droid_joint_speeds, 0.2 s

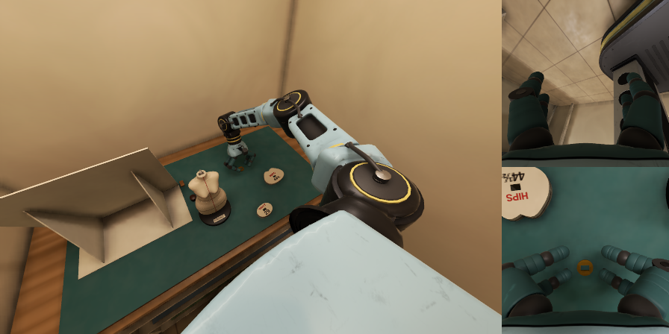R joints 84 43 -120 55 -64 82 108, 465 -372 885, -40 9 -91, 22 98 0, 37, tips 19 -27 111, 19 27 111, -19 26 111, -19 -27 111. L joints -7 20 -82 23 -85 21 -61, -78 289 505, -42 -12 -90, 62 -76 -19, 112, tips 19 66 131, 19 -66 131, -19 -66 131, -19 66 131. Torso joints 784. Base. Head -46 50. Camera 106 -55 1479, 44 -46 -77, -72 -70 0

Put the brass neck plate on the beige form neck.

[-0.12, -0.07, 0.02, -0.14, 0.01, -0.05, -0.06, 0.67, 0.000, 0.000, 0.000, 0.000, 0.000, 0.000, 0.000, 0.000, 0.000, 0.000, 0.000, 0.000, 0.00, 0.00, 0.00, 0.00, 0.00, 0.00, 0.00, 0.00, 0.000, 0.000, 0.000, 0.000, 0.000, 0.000, 0.000, 0.000, 0.000, 0.000, 0.000, 0.000, 0.000, 0.000, 0.000, 0.00, 0.00, 0.00]
